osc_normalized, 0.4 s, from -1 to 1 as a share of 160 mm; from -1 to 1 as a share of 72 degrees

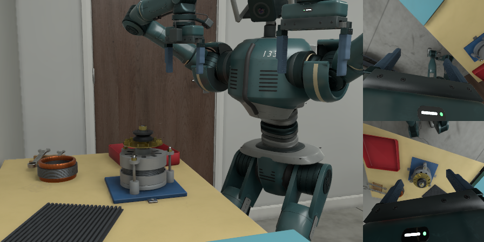R 342 -90 339, 0 0 -100, 0 100 0, 110. L 456 352 356, 0 0 -100, 0 -100 0, 110. Base. Camera 1180 703 381, -71 -68 -17, -69 72 1

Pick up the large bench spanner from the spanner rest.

[0.000, 0.000, 0.000, 0.000, 0.000, 0.000, -1.00, 0.000, 0.000, 0.000, 0.000, 0.000, 0.000, -1.00, 0.216, -0.089, 0.071]
